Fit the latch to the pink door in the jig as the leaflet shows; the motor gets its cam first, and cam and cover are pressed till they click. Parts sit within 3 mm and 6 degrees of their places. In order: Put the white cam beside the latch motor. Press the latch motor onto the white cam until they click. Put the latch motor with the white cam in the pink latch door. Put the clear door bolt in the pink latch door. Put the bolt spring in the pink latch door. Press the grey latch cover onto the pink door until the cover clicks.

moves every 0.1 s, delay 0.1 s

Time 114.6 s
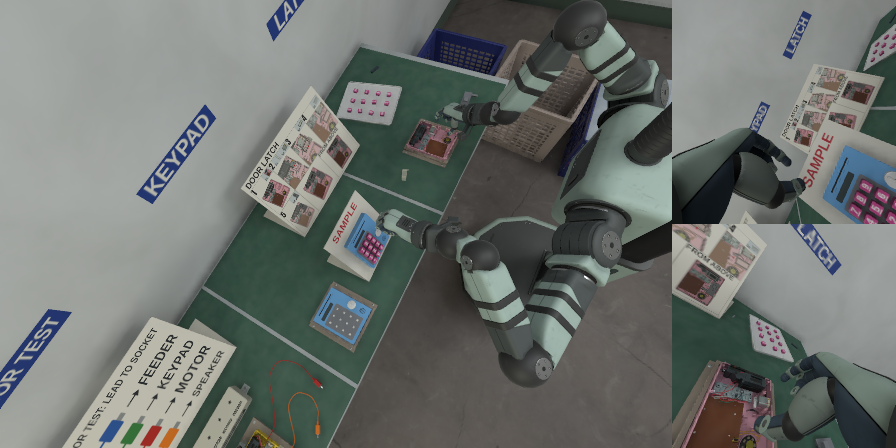C566 R547750430474596508448479583034t513507604i513571606m505536562r491534555e602649408 L492708327450586511565545439011t513477604i512444605m505464562r492466555e556694246

B507525500
B511537500
B513546500
B515551500
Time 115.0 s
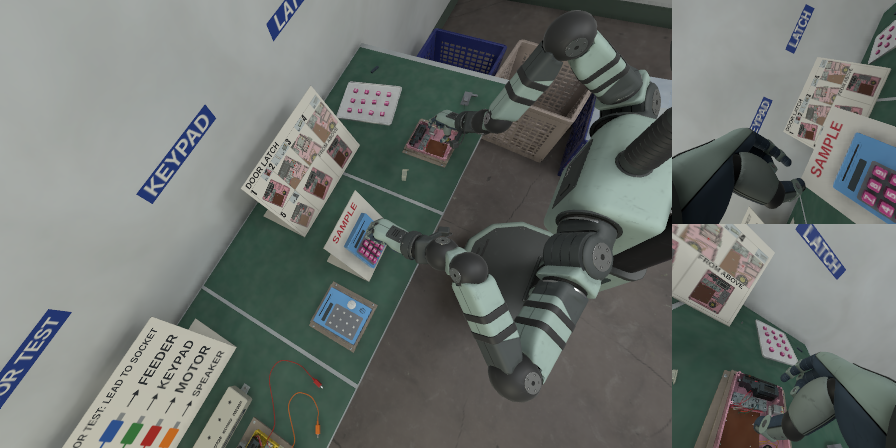C566 R538750421473596508448479583034t513507604i513571606m505536562r491534555e595649400 L484708318450586511565545439011t513477604i512444605m505464562r492466555e549694239

B516553501
B515552501
B513547500
B511539500
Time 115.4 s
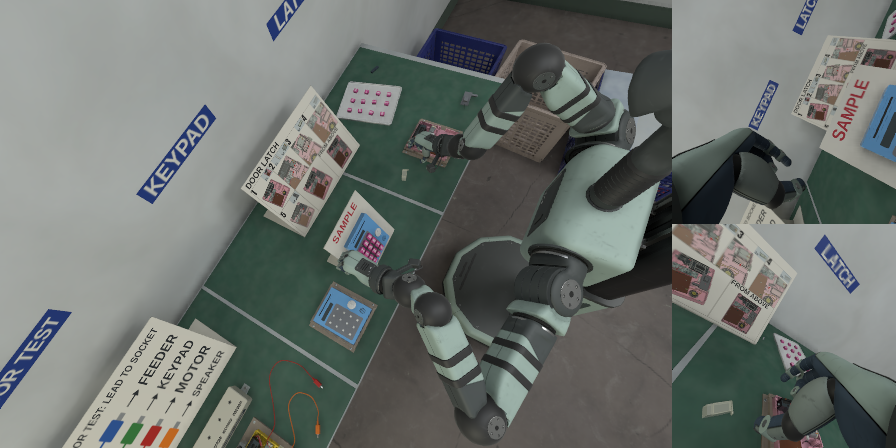C566 R520750404474596508448479583034t513507604i513571606m505536562r491534555e578649384 L466708301450586511565545439011t513477604i512444605m505464562r492466555e532694222

R503499502499500500500 B508529500
B505516500
hold
R503500502
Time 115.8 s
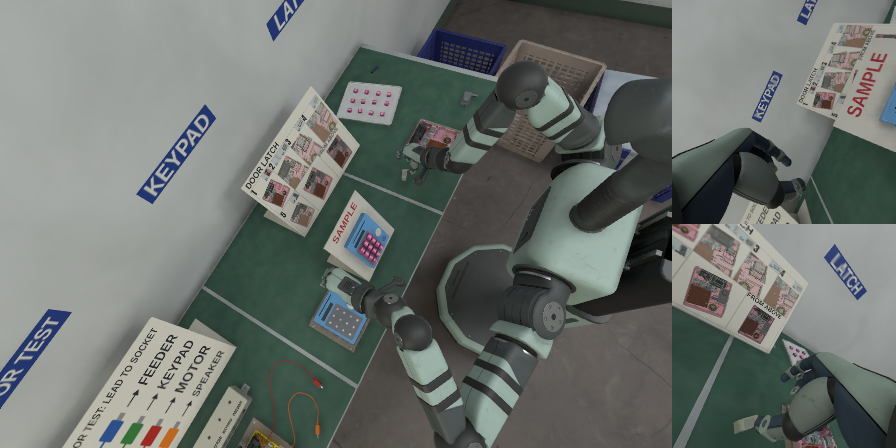C566 R512750396474596508448479583034t513507604i513571606m505536562r491534555e568649375 L458708293450586511565545439011t513477604i512444605m505464562r492466555e522693213

hold
hold
hold
hold
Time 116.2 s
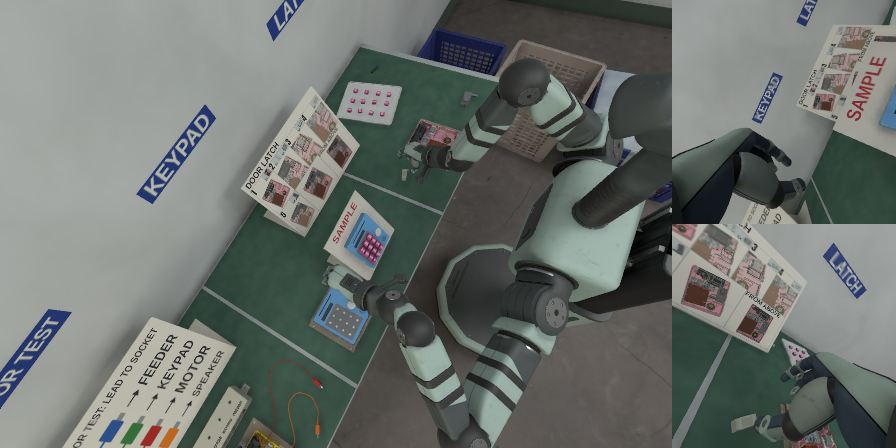C566 R513750397474596507448480583034t513507604i513571606m505536562r491534555e568649375 L459708294450586511565546439011t513477604i512444605m505464562r492466555e522694213

hold
hold
hold
hold
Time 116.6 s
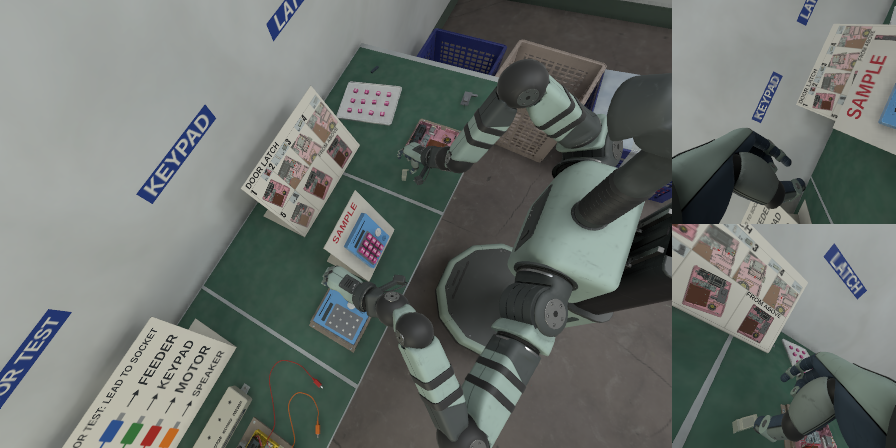C566 R513750397474596507448480583034t513507604i513571606m505536562r491534555e568649375 L458708294450586511565545439011t513477604i512444605m505464562r492466555e522694213

R501504500499506498500
R500509500497512496500
R500514500496517495500e486517503
R500517500495521494500e483522507
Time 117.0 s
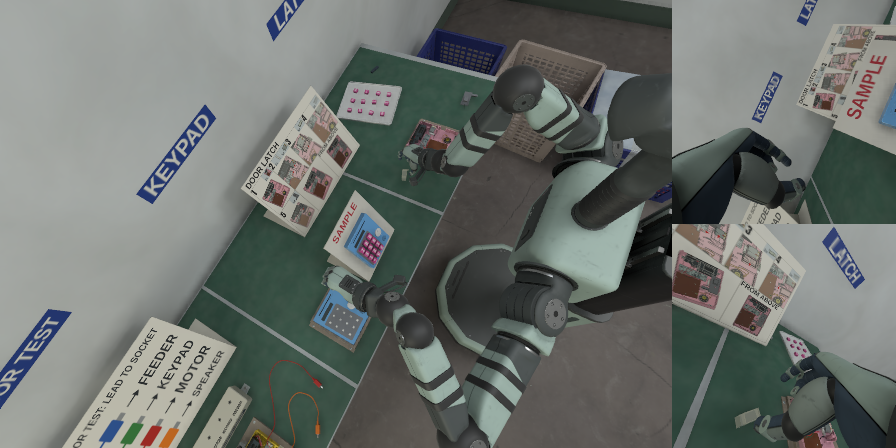C566 R513753397479597508457484589034t513507604i513571606m505536562r491534555e566651374 L458708293450586511565546439011t513477604i512444605m505464562r492466555e522694213

R501518501494523493500
R501518501494523493500
R500517500495523493500
R500517500495522493500e484530505
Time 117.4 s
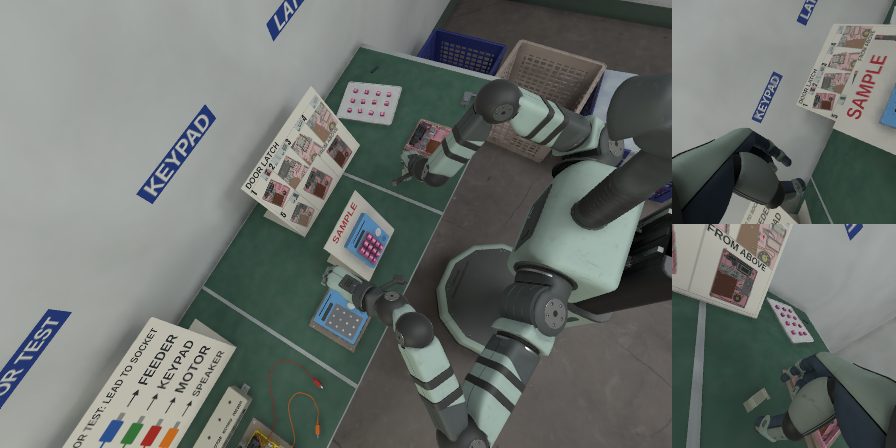C566 R513761397492600504489495599034t513507604i513571606m505536562r491534555e559660375 L458708294450586511565545439011t513477604i512444605m505464562r492466555e522694213

R501514501496518495500e487527508
R501509502497512496500
R501504501498506498500
hold
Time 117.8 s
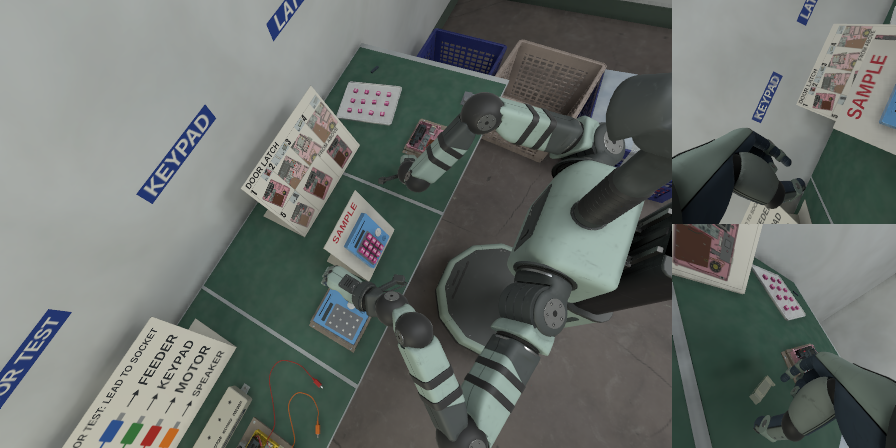C566 R513767397500600500513500599034t513507604i513571606m505536562r491534555e554670376 L458708294450586511565545439011t513477604i512444605m505464562r492466555e522694213

hold
hold
hold
hold
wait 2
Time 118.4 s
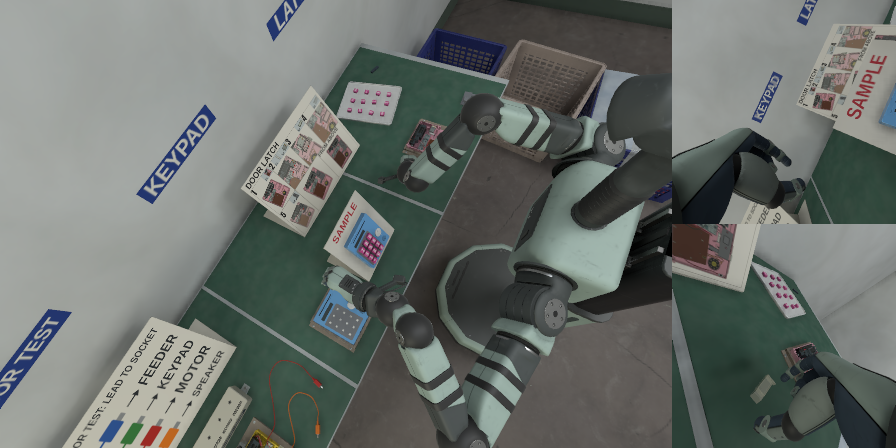C566 R513767397500600500513500599034t513507604i513571606m505536562r491534555e554671377 L458708293450586511565545439011t513477604i512444605m505464562r492466555e522694213

R502501502
R501503504
R501504504500501500500
R501504504
R501503504
